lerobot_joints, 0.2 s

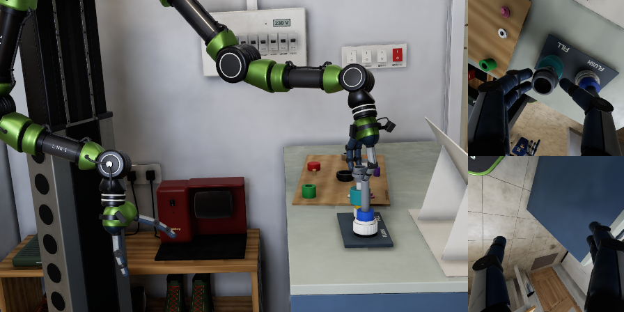R joints -25 -31 103 -17 -74 -21, 296 -145 878, 47 28 -83, 42 76 50, 126, tips 0 -75 146, 12 74 147, -12 74 147. L joints 5 36 54 19 -71 133, 688 264 1028, -18 14 -97, 76 -61 -23, 43, tips 0 30 145, 12 -29 147, -12 -29 147. Torso joints 840. Base. Camera 1333 -1200 1500, -56 79 -26, 82 57 -5
{"right_j1.pos": -25.5, "right_j2.pos": -31.0, "right_j3.pos": 103.0, "right_j4.pos": -17.1, "right_j5.pos": -74.5, "right_j6.pos": -21.2, "right_grip.pos": 100, "right_thumb_x.pos": 0.0, "right_thumb_y.pos": -74.9, "right_thumb_z.pos": 145.6, "right_index_x.pos": 11.5, "right_index_y.pos": 73.7, "right_index_z.pos": 146.7, "right_middle_x.pos": -11.5, "right_middle_y.pos": 73.7, "right_middle_z.pos": 146.7, "left_j1.pos": 5.2, "left_j2.pos": 36.2, "left_j3.pos": 53.6, "left_j4.pos": 19.3, "left_j5.pos": -70.7, "left_j6.pos": 132.6, "left_grip.pos": 34, "left_thumb_x.pos": 0.0, "left_thumb_y.pos": 30.5, "left_thumb_z.pos": 145.0, "left_index_x.pos": 11.5, "left_index_y.pos": -29.2, "left_index_z.pos": 146.6, "left_middle_x.pos": -11.5, "left_middle_y.pos": -29.5, "left_middle_z.pos": 146.9, "t1.pos": 840.1, "forward.pos": 0.0, "left.pos": 0.0, "turn_left.pos": 0.0}

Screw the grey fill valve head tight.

{"right_j1.pos": -25.5, "right_j2.pos": -31.0, "right_j3.pos": 103.0, "right_j4.pos": -17.1, "right_j5.pos": -74.5, "right_j6.pos": -21.2, "right_grip.pos": 100, "right_thumb_x.pos": 0.0, "right_thumb_y.pos": -74.8, "right_thumb_z.pos": 145.6, "right_index_x.pos": 11.5, "right_index_y.pos": 73.6, "right_index_z.pos": 146.8, "right_middle_x.pos": -11.5, "right_middle_y.pos": 73.6, "right_middle_z.pos": 146.7, "left_j1.pos": 5.1, "left_j2.pos": 35.6, "left_j3.pos": 54.6, "left_j4.pos": 17.0, "left_j5.pos": -68.2, "left_j6.pos": 140.4, "left_grip.pos": 34, "left_thumb_x.pos": 0.0, "left_thumb_y.pos": 30.3, "left_thumb_z.pos": 144.9, "left_index_x.pos": 11.5, "left_index_y.pos": -28.8, "left_index_z.pos": 146.5, "left_middle_x.pos": -11.5, "left_middle_y.pos": -29.6, "left_middle_z.pos": 146.9, "t1.pos": 840.1, "forward.pos": 0.1, "left.pos": 0.0, "turn_left.pos": 0.0}
